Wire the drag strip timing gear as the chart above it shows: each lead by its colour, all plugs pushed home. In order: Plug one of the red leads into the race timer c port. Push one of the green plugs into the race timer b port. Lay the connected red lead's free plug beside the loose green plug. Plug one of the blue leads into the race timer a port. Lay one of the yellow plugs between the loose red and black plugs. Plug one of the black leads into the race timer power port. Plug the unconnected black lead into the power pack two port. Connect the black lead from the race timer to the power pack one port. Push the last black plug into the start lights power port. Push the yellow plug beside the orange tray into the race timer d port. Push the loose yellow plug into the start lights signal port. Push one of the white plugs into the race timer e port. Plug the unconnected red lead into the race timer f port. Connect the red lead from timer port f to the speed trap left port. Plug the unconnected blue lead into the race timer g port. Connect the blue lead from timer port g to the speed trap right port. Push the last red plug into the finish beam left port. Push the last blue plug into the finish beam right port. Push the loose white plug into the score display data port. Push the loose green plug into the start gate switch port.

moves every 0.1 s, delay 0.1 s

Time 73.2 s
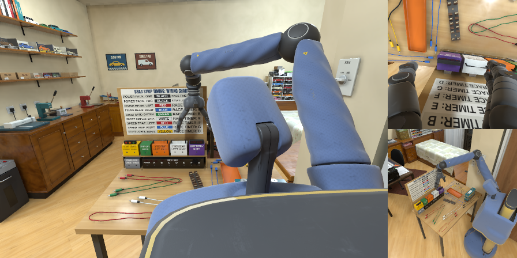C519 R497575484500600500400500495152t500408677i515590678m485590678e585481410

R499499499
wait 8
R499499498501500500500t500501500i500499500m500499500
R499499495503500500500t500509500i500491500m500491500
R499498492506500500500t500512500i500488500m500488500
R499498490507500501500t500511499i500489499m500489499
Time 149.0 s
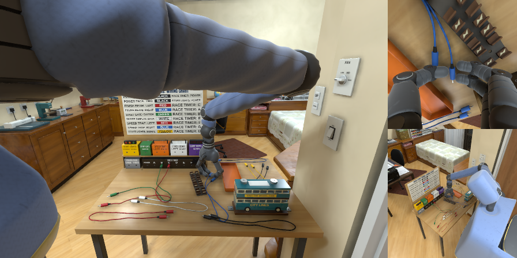C519 R516637463504600506420500560013t500481659i515517660m485517661e564503375

R499499499
hold
hold
hold
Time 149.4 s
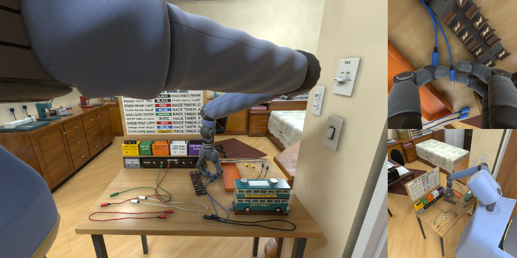C519 R516637463504600505420500560013t500481659i515517660m485517661e564503375

hold
hold
hold
Rt500505500i500495500m500494500
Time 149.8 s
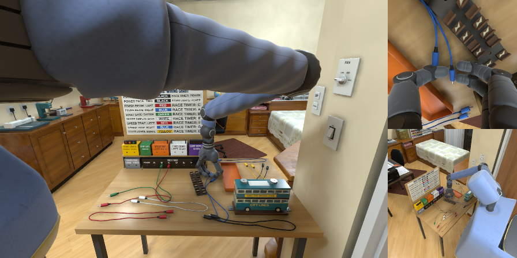C519 R516637463504600505420500560013t500481659i515517660m485517661e564503375

R499499498
Rt500505500i500495500
Rt500499500i500495500m500500499
Ri500498500
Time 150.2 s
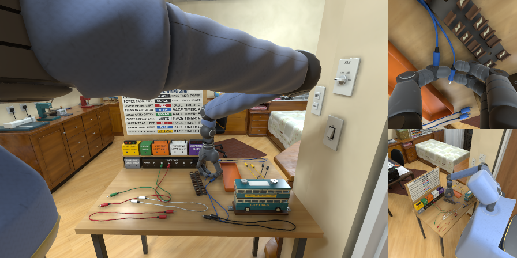C519 R516637463504600505420500560005t500485659i515513660m485513661e564503375

Rt500503498i500497498m500496498
hold
R499498499
Rm500496499
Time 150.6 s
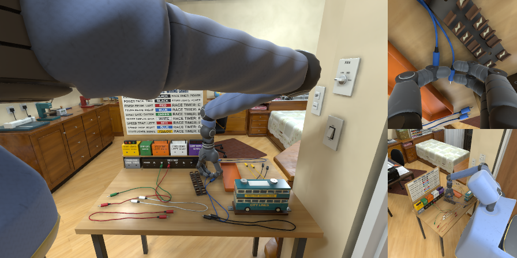C519 R516637463504600505420500560004t500485658i515511660m485512660e564503375

Rt500504498i500498499
Rm500495498
Rt500505498i500497499
Rt500506497m500494497
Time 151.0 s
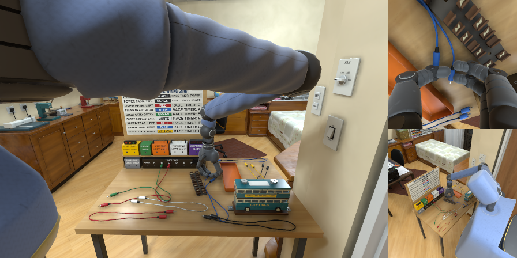C519 R516637463504600505420500560004t500485659i515511659m485512660e564503375

hold
Rt500507496i500496498m500493497
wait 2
Rt500508495i500495497m500492496
hold
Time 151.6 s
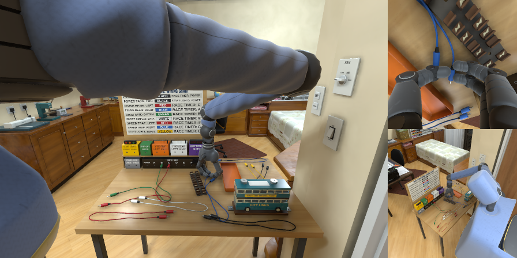C519 R516637463504600505420500560003t500485659i515510659m485512661e564503375

hold
hold
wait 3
R499487499
R498474497
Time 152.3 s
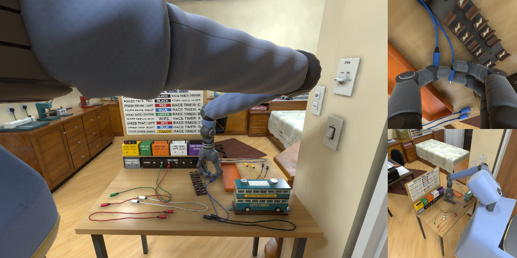C519 R516637463504600505420500560003t500485659i515510659m485512661e564503375

R494465490499497499500t500510495i500494497m500491496
R490462481498494498500
R485459475498492497500t500511494i500493497m500490495
R480458472498491497500t500512493i500491496m500488494e503483497
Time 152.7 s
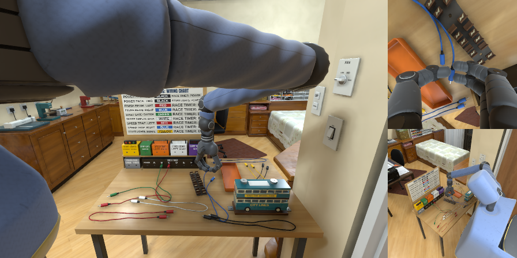C519 R514624459505600505418501557003t500486659i515510659m485512661e567498371

R470464472497491496500t500513492i500491495
R461473475497490496500
R452483478497490496500i500491495
R447491481497490496500
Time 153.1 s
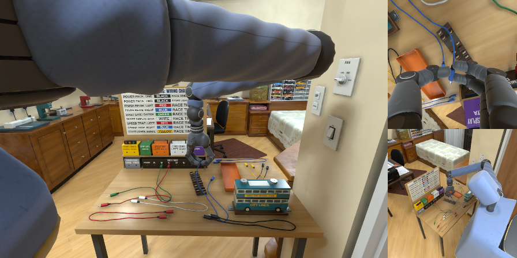C519 R502610448510599504411507545003t500486659i515510660m485512661e567492372

R445495485497490496500
R444496489498490496500t500512493i500492495
R445498497498490496500t500510494i500493496m500489495
R445499506498490496500m500490495
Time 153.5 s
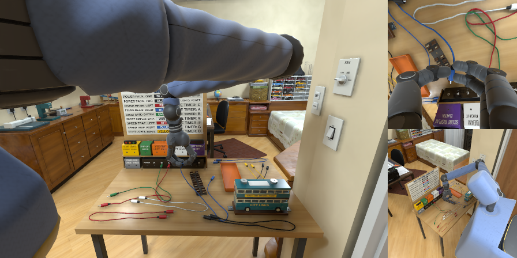C519 R480607442515599503406513531002t500486659i515510660m485512661e556493387

R449501517498490496500
R452502526499489495500
R456504532499489496500
R459506534500490496500
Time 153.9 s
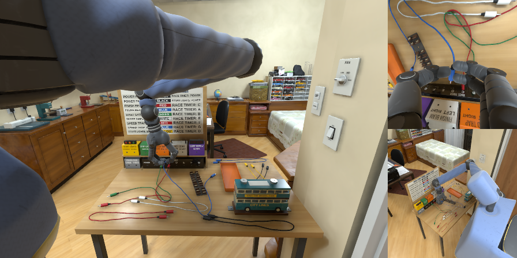C519 R456608451522598504403521514003t500486659i515510660m485512661e529491411

R463515532500491496500t500511493i500492496m500489494
R467525529501492497500t500513492i500491495m500488493
R473535524501493498500
R478539519501494498500
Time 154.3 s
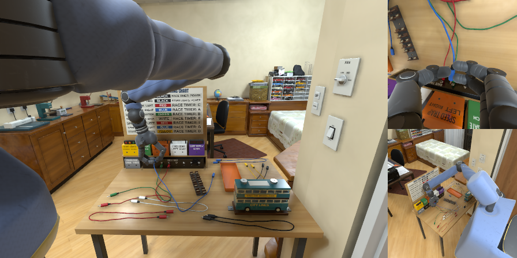C519 R443615464526597505403526502002t500486659i515509660m485512661e513494421

R484534513502495498500
R490524508502497499500e459459517
R495512503
Re482465506
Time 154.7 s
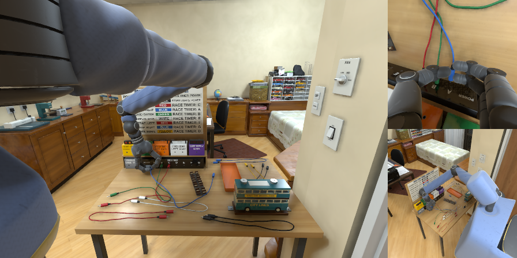C519 R435630471528596507404528496002t500486659i515509660m485512661e499497427

hold
R502498499t500512493i500492495m500488494
Rt500510494i500494496m500490495
hold
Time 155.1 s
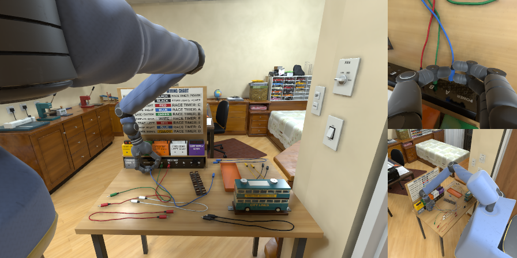C519 R436631471528596508404528496002t500486659i515509660m485512661e494488429

hold
hold
hold
hold
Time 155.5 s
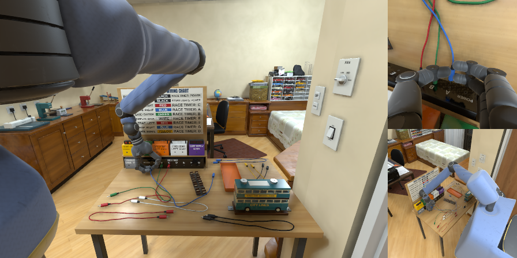C519 R435631471528596508404528496002t500486659i515510660m485512661e494488429

hold
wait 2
R500499499
hold
hold
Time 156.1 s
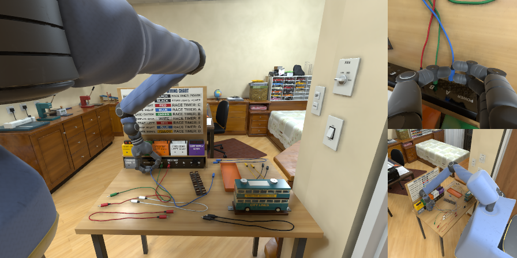C519 R436631471528596508404528496002t500486659i515510660m485512661e495488429

hold
R499501504500501500500t500511493i500492495m500489494
R500503509500502500500t500512493e495504502
R500503510501502500500e495503502
R500501509501502500500
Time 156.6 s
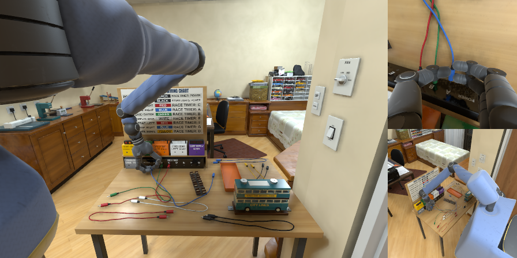C519 R436632473528596507404528497002t500486659i515509660m485512661e494489429

R500500508
R499499507
hold
Rt500512492i500491495m500488493
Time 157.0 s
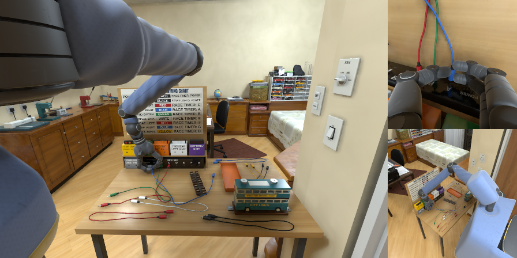C519 R436633477528596507404528499002t500486659i515510660m485512661e492490430

Rt500514491i500490494m500487493
Rt500515490i500489493m500485492
R499498500t500516489
R499497502
R499497505
R499497507
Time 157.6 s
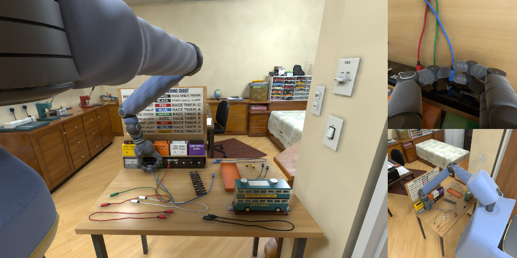C519 R436633478528596507404528499002t500486659i515509660m485512661e492490430

R499497507
R499497508
R499497508
R499497506
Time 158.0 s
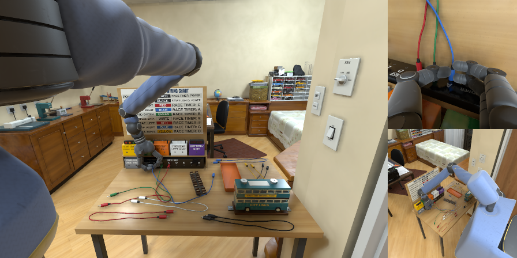C519 R436632480528596507404528499002t500486659i515509660m485512662e491490430

hold
hold
R499498502
R499498500t500516489
R499498499t500510493i500494496m500490494
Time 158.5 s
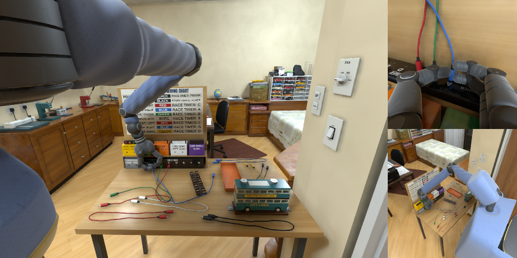C519 R436633480528596507404528499002t500486659i515510660m485512662e491490430

R499499498t500500497i500504499m500501497
Rt500492499i500511500m500508498
Rt500491500i500512501m500509499
Rt500491501m500509500
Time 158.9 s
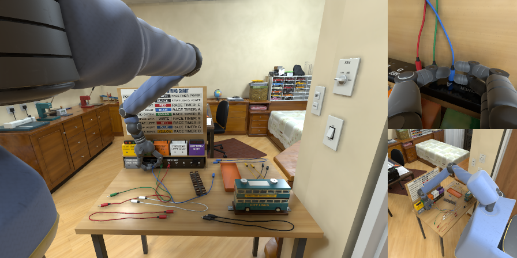C519 R436633480528596507404528499015t500480658i515518660m485518659e491490430

Rt500497500i500504500m500504500
Ri500501500m500501500
Rt500501500
R499497498
R497490494
R496481489t500504500i500496500m500496500
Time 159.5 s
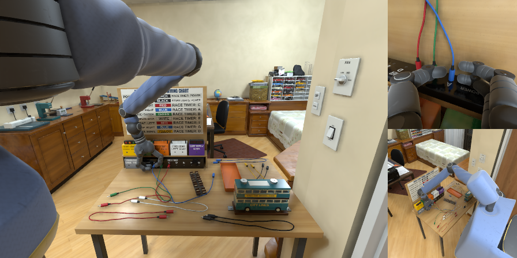C519 R436632480528596507404528499021t500477658i515521660m485521660e491490430

R504475487t500503499i500497499m500498500e512483496
R516472486500499501500t500503500i500497500m500498500
R535473487500498502500t500503499i500497499m500497499
R550478490500497503500t500507496i500493497m500493497
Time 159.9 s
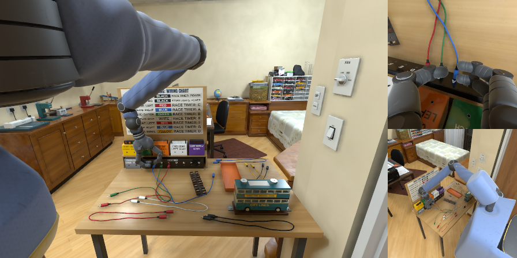C519 R438623475527596508404527499016t500480658i515519660m485519660e498483428

R560487494500496504500t500500499i500499500m500499500e561490471
R563495497501496504500t500498501i500501501m500501501e560495468
R564498497501496503500t500496503e558497465
R564498497501496503500e555500463
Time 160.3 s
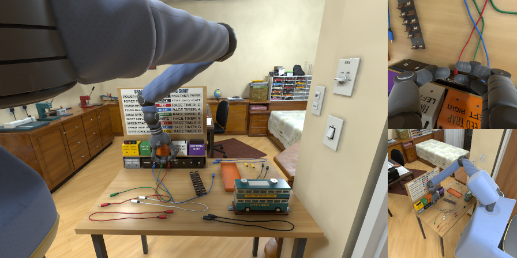C519 R462618472522597511403522493011t500483657i515516659m485516659e523477415

R563498498501496504500e555502459
R565498498501496504500e551503458
R565498498501496504500e547504457
R564498498501496503500e542505458
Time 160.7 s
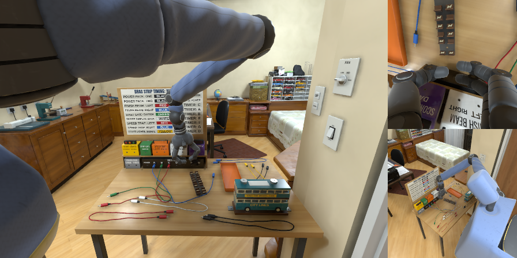C519 R490618471516598513402517488014t500481659i515517660m485517660e546477397

R564498497501496503500e539506457
R563499498501496504500e539518454
R565498498501496504500e538531452
R566498498501497503500e532523455
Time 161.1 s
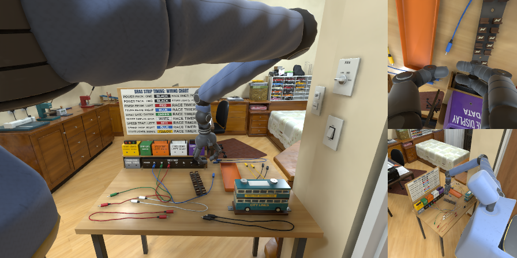C519 R518618470509599515402512482014t500481659i515517660m485517660e563480377

R565499497501497503500e523510464
R564498498501496503500e517504471
R564498498501496503500e514504475
R564497500501496503500e510504482
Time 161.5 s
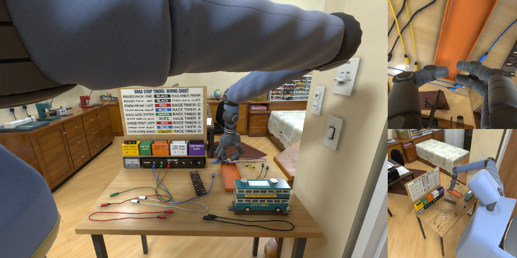C519 R546618469503599516403506476014t500481659i515517660m485517660e574486360

R564499505501496503500e504504493
R559503513501497503500e495504509
R544506529500498502500e484509532
R527507542e473511548
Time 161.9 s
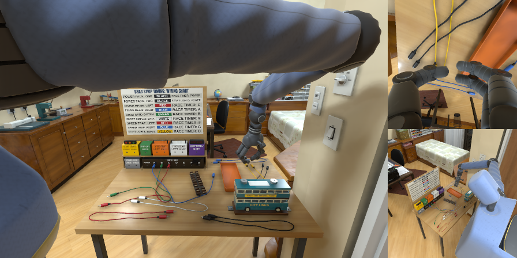C519 R573619471496599516404501471014t500481659i515517660m485517660e576487356

R513508539501499499500e474511545
R507505527
R502500512501500499500
hold
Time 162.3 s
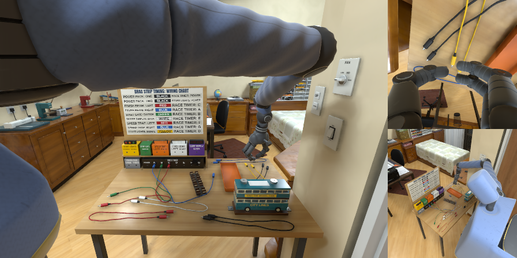C519 R583623486494599516405499469014t500481659i515517660m485517660e567490371

R498497499
hold
hold
hold
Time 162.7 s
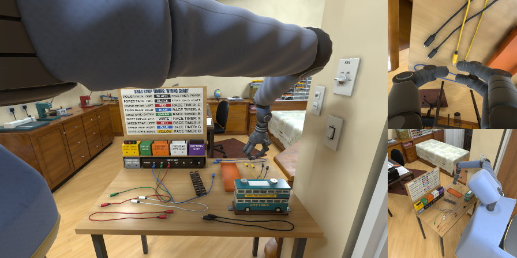C519 R583623487495598516405500469014t500481659i515517660m485517660e566490373

hold
hold
hold
hold
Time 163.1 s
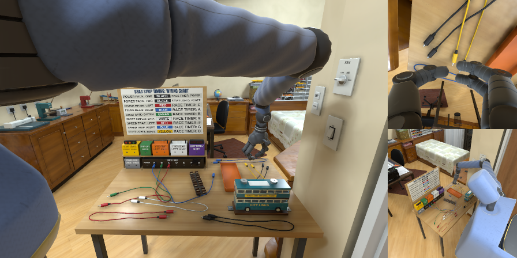C519 R582623487495598516405500469014t500481659i515517660m485517660e566490373

R499497498
hold
hold
hold
R499506491498502499500
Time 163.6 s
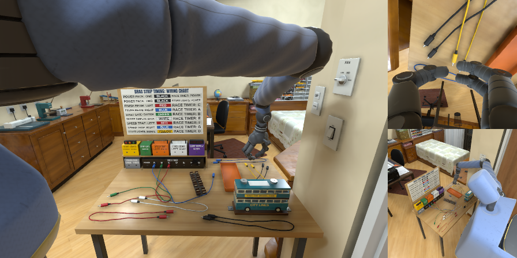C519 R583623487495598517405500469014t500481659i515517660m485517660e567490372

R499514483495505499500
R499519480494506498500
R499519482494506498500
R499518486496504499500
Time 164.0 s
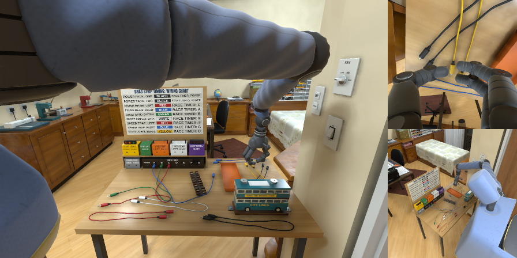C519 R582629480497599510403500475014t500481659i515517660m485517660e566492373

R499515493498502499500
R499511500
R497507506
R496503510
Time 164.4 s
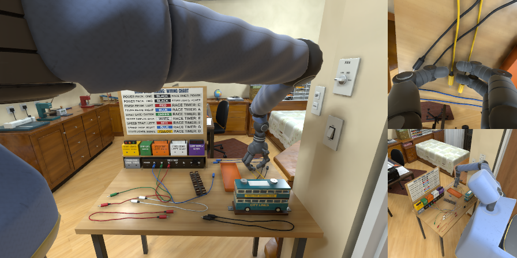C519 R582636479498600507402500478014t500481659i515517660m485517660e564496376

R497500511
R498498507
hold
R499497498500500500500
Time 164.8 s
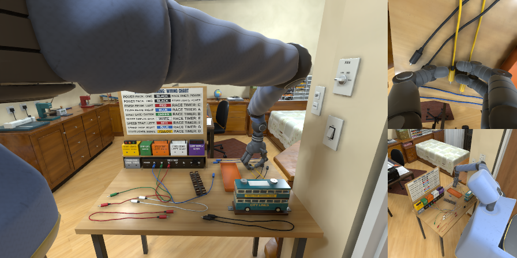C519 R582637483498600507402500478014t500481659i515517660m485517660e561498380

hold
hold
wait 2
Rt500506500i500495500m500496500
hold
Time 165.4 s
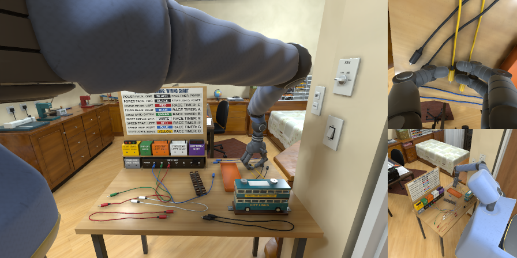C519 R581637483498600507402500478014t500481659i515517660m485517660e561498380

Rt500506500i500495500m500496500
R499498499t500504500i500495500m500495500
Rt500499500i500495500m500501500
Rt500502498i500498499m500498499
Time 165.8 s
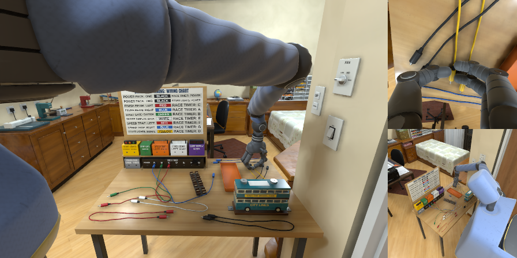C519 R581637483498600507402500478004t500486659i515512660m485514660e561498380

Rt500506496i500496497m500495497
Rt500504498i500498499m500496499
Ri500498499
Rt500504498i500497499
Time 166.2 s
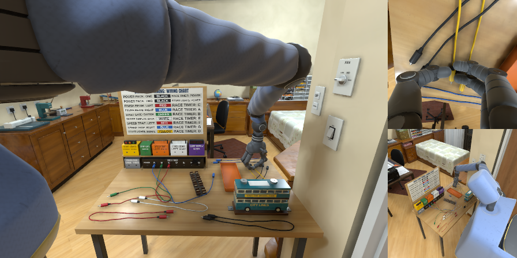C519 R581637483498600507402500478004t500486659i515511660m485514660e561498380

Rt500505497i500497498m500495498
hold
hold
Rt500506496i500496497m500494497
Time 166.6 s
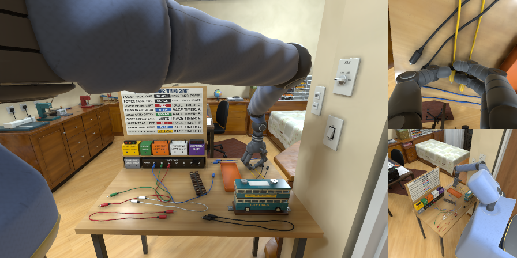C519 R581637483498600507402500478003t500486659i515511660m485514660e561498380

hold
hold
R499487498t500508496i500495497m500493497
R498474497500499500500
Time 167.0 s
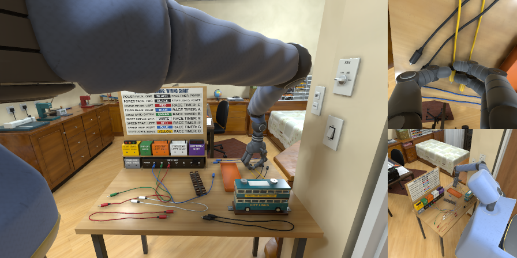C519 R581637483498600507402500478003t500486658i515511660m485514660e561498380

R495462491500495500500
R491455484500490500500t500509495i500493497m500492496
R490451480500488500500
R487450478499487501500t500510494i500492496m500491495
